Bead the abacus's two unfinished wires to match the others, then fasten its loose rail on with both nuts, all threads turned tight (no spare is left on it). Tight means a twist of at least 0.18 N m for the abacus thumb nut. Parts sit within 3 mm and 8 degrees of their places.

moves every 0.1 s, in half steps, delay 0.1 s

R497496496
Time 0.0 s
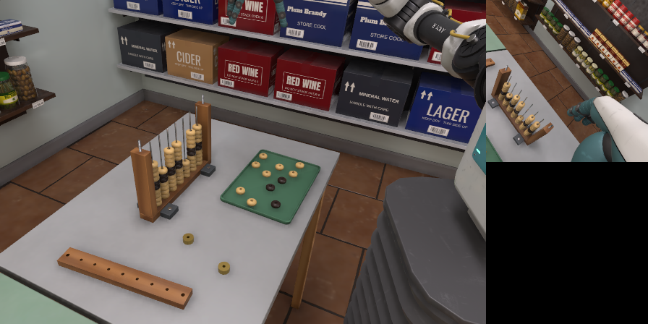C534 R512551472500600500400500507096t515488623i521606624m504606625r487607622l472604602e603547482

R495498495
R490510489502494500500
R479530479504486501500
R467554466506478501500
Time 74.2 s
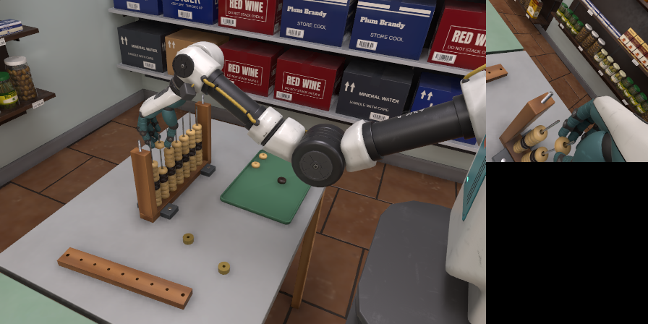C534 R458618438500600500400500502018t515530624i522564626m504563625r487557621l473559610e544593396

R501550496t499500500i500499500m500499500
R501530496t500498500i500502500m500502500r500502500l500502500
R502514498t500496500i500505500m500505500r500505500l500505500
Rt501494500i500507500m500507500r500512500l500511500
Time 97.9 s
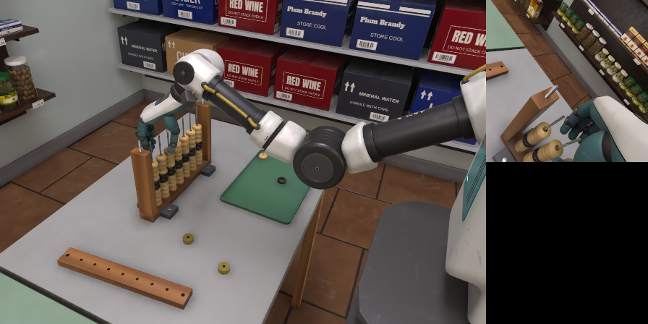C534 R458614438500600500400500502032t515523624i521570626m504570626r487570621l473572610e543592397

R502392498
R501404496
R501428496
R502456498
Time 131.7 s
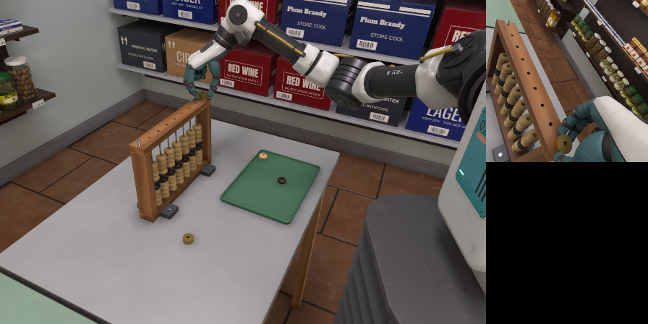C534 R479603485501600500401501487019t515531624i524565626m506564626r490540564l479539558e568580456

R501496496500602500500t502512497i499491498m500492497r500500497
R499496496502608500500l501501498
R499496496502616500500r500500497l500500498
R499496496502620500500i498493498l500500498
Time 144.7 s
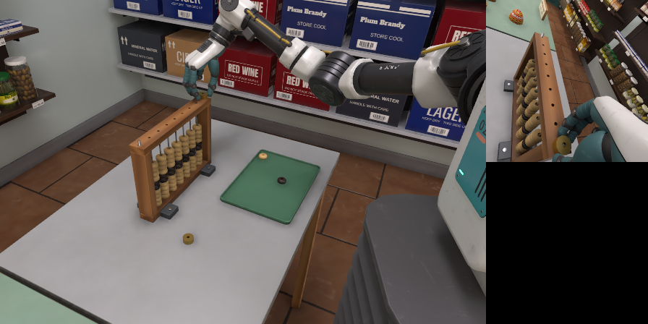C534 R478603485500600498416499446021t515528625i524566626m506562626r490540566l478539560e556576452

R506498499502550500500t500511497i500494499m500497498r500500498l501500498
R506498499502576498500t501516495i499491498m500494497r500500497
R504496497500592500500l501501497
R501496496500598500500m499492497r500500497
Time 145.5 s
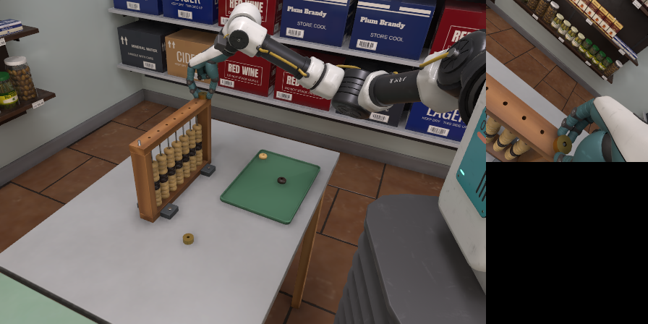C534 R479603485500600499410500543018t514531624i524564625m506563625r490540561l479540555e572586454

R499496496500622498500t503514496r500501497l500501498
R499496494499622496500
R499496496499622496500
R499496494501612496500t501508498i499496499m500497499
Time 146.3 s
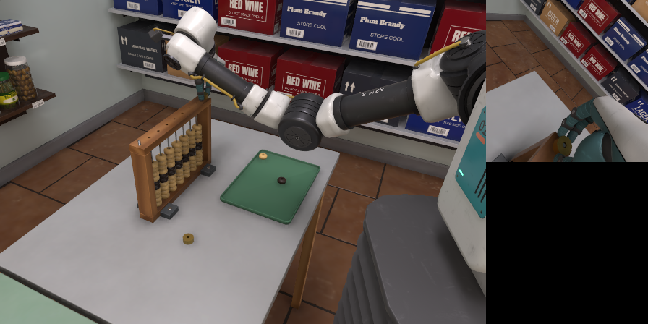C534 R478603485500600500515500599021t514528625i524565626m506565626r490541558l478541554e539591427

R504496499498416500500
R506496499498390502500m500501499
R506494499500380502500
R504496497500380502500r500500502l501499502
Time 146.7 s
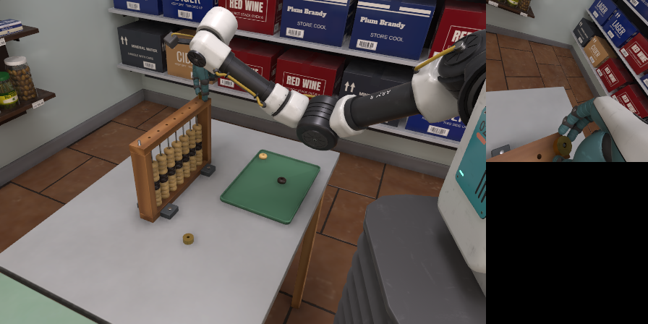C534 R479603485500600499451501587027t515526624i524568626m506567625r490541559l478541554e556595439

R502496498498378502500r500499504l501498503
R502496498498380502500r500499504l500500503
R502492498498388502500r500500504l500500503
R502494498498396502500l500500502
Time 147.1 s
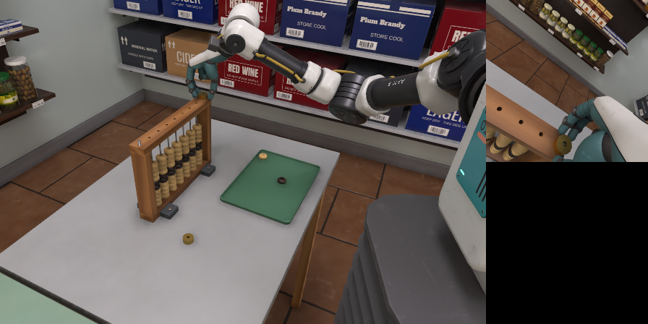C534 R479603485501600500404501528028t514526624i524570626m506568625r490540563l478540557e572585455

R500494498496400503500i500498499m501500500r500500502
R500496500498402502500r500500502
R500494500498408502500t500505500i500494500m500496501l501499501
R499496496498424502500i500496500m500496500
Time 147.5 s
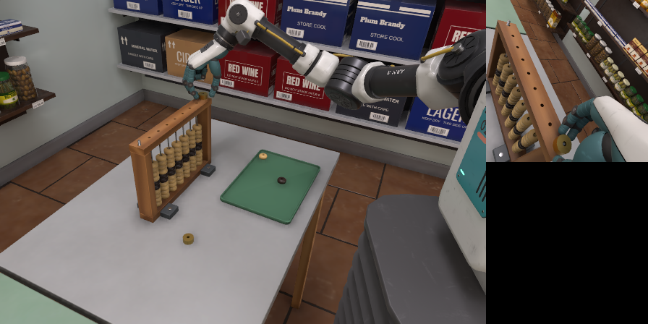C534 R479603485501600500404501471027t514526624i524568625m506567625r490540565l478540558e568580456

R499498496500450502500t500505500i500498500m500495500
R503498495502490500500t500501500i500499500
R506498497502526500500t501507498i499497499m500498499r500500499
R506498499500562498500t501513496i499494498m500497498r500500497l500500498
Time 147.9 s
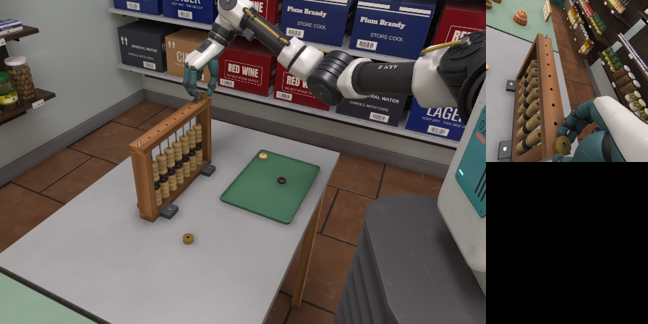C534 R479603485500600499414500448021t515528625i524565625m506563626r490540566l479539559e557576453

R504498499500584500500t501514496i499493498m500495498
R503496495500594500500t502513496m500493497r500500497l501500497
R501496496502598500500i499492498r500500497
R501496496500600500500r500500497l501501497
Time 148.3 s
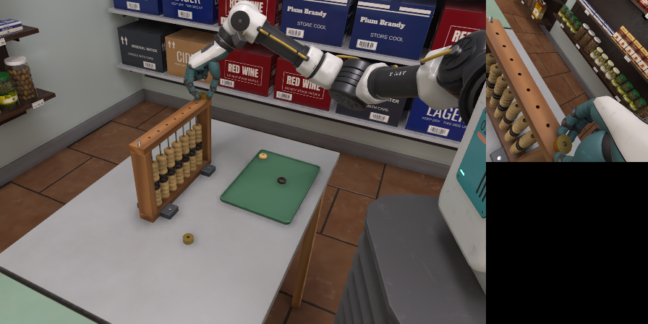C534 R479603485500600499400500499018t514531624i524564625m507564625r490540563l479539557e571581456

R499496496500608500500r500500497
R499496496500614500500
R499496496500620498500i498493498m499493498r500501497l500500498
R499496496500620498500
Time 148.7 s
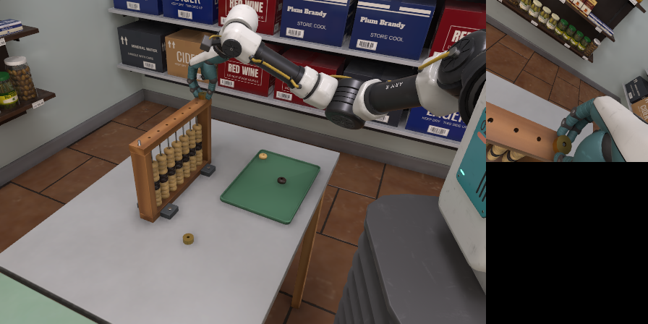C534 R479603485499600499431500573018t514530624i524563625m507563625r491540559l479540554e563593445

R499496494501622496500
R499496496501622496500t503514496m500494498r499501498l500501499
R499496494501602496500
R499496494502572498500
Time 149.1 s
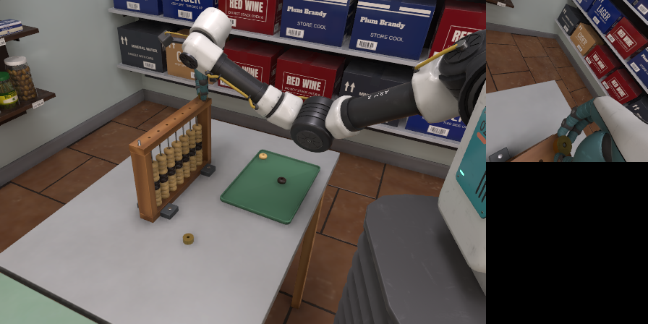C534 R479603485500600499502501600018t514530624i524563625m506563625r490541557l479541552e542593429

R501496496500538498500r500501499l500501499
hold
hold
hold
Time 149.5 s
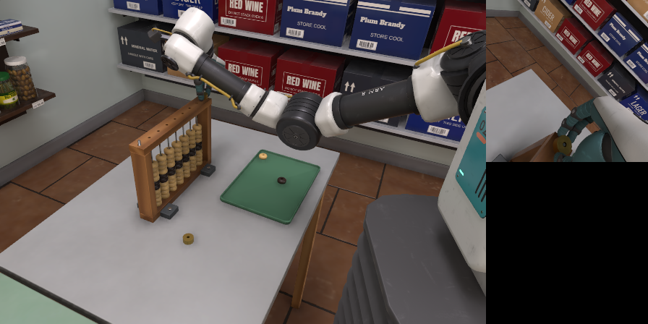C534 R479603485500600499519501598018t514530624i524563625m506563625r490542556l478542551e538590426

R499494496t502508498i499496499m500496499
R499492496500496500500t500501500i500499500m500499500
R499494496500484502500t500498500i500502500m500502500
R501494496500464502500t500497500i500503500m500503500
R502496498500428502500t500497500
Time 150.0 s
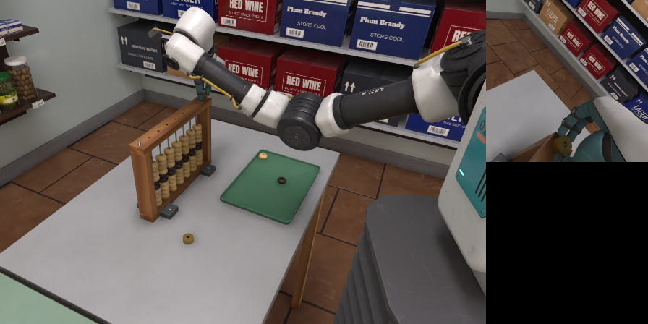C534 R478603484500600499513501599021t514529624i524565625m506566626r490542556l478542551e538591426

R504496499500398500500t500498500
R504496501500382500500m500499499
R506494499500380502500m500500499r500499502l500499501
R504496497498380502500t501499500r500499504l500499504
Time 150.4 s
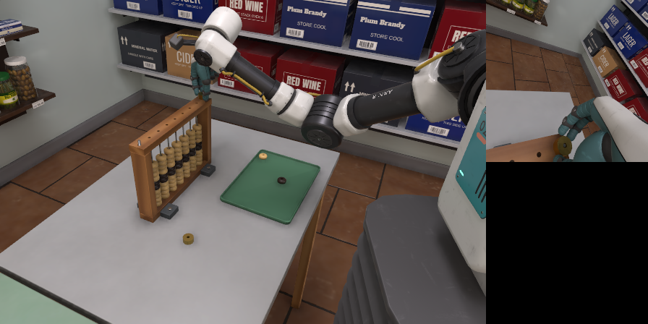C534 R479603485501600500441500581025t514527624i524567625m506567625r490542556l478541551e559595441

R504496497498380502500m500501500l500499503
R502494498498386502500l501498503
R502494500498392502500i500501500r500499505l501499504
R500494500498398502500l501499504
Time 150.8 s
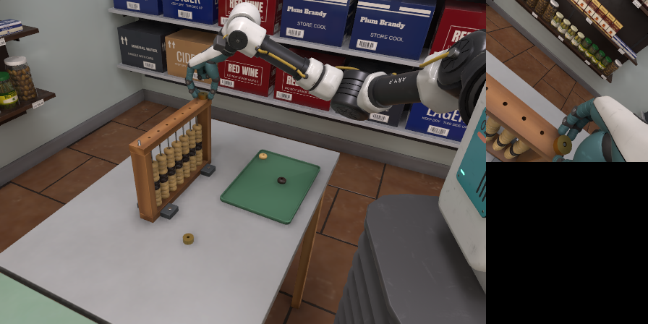C534 R479603484501600500404501526026t515526624i524567625m506568625r490541560l478539555e571586454

R500494502498402502500r500500504l500500503
R500494500498404502500t500502500i500497500m500498500r500500503l500500502
R500496498498416502500t500504500i500495500m500495500
R499498496500436502500i500495500
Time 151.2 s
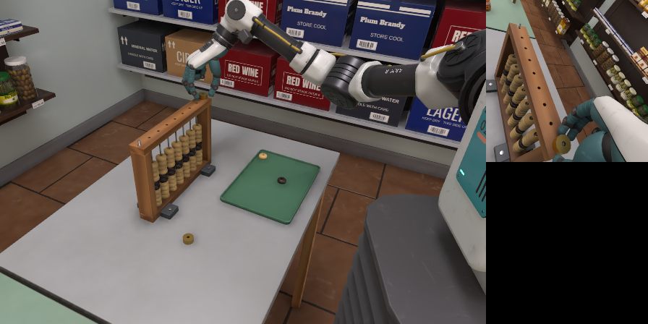C534 R479603485500600499410500457023t515528624i524566626m506566625r490540566l479539559e561578454

R501498496502474500500t500504500i500494500m500495500
R503498495502510500500t500501500i500499500m499500500
R506498499502550500500t500507498i499497499m500499499r500500499l500500499
R508498499500576500500t501513496i499495498m500497498r500500497l501500497
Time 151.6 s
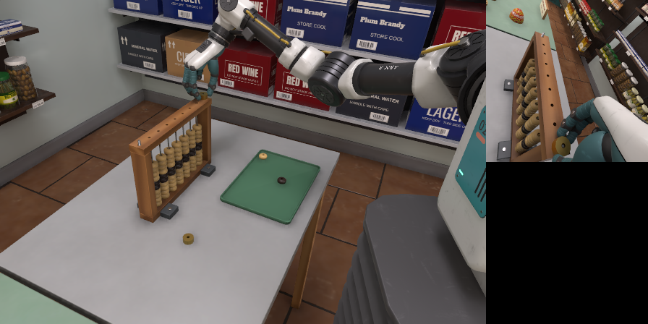C534 R478603485500600500412500452021t515527625i524563626m506563625r490540566l479539559e558577453

R506498497500592500500t502515496i498493498m500494498
R501496496500596500500t502512497r500500497l501501497
R501496496500600500500i498492497m500493497r500500497l501500498
R499498494500606500500t503511497r500500497l500500498
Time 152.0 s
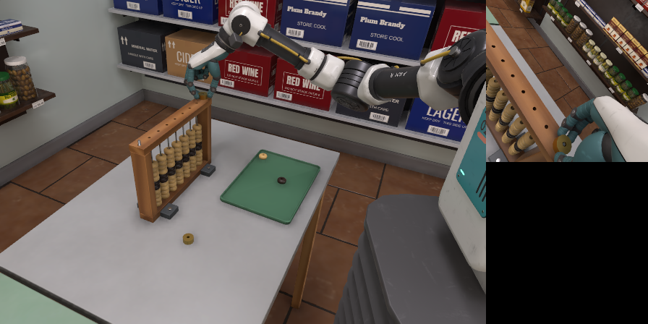C534 R479603485501600500400501509018t514530624i524564626m506563625r490540563l479540556e572582456

R499498496500612500500r500500497l500500498
R499496496500618500500i499492498m500494498r500500497l500500498
R499496494502620498500
R499496494502622498500i499493498r500501498l500501498
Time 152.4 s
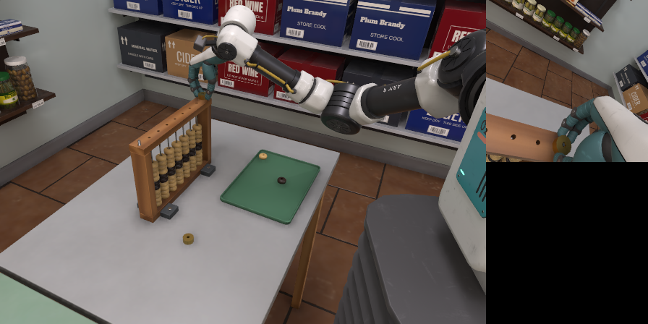C534 R479603485499600499433500575018t515530624i524563625m506563625r491540559l479540553e565592447

R499496494499622496500
R499496494500610498500t502507498i499496499m500497499r500500499
R499494494502582498500t500501500i500499500m500499500r500499501l500499501
R499494494502544498500t501498500i500502500m500502500l500499501
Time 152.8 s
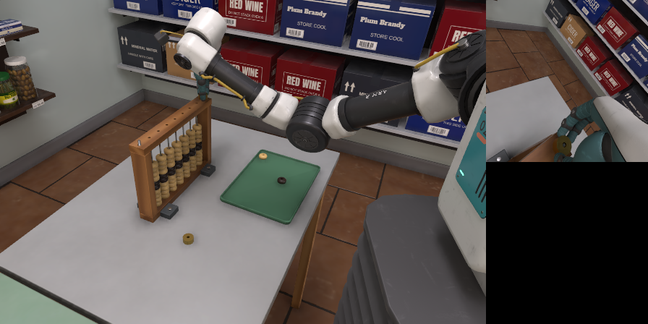C534 R479603485499600499503501600019t514530624i524563625m506563625r491540558l479541552e544594430

R501494496500500498500t501497500i500503500m500503500
R501494496498458500500
R504496499498416500500m500500499
R504496499500390500500
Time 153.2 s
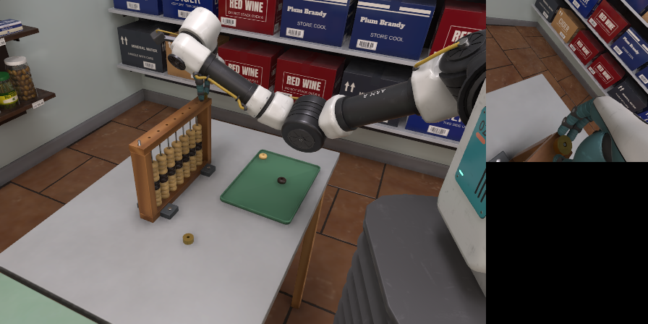C534 R478603484500600499498501600025t515527624i524566625m506567625r491540559l478540553e541593428

R504496499500380500500
R504496497500380502500i500501500m500501500r500500502l500500502
R502496498498380502500l501498503
R502494498498382502500m500501501r500500505l501499505
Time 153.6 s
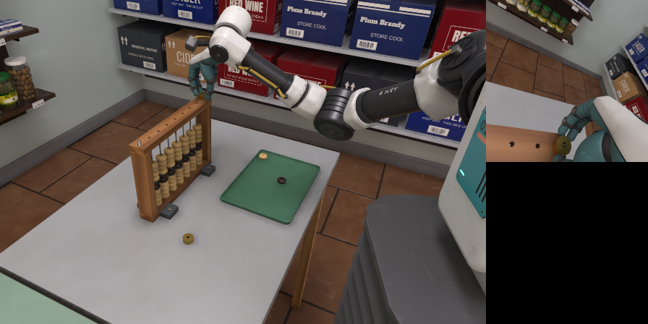C534 R479603485501600500428500569025t515527624i524567625m506567625r491539560l478539554e561594443

R502492498498388502500r499501504
R502494500498396502500t500499501r499501503l500501503
R500496500498400502500r500500502
R500496500498402502500r500500502
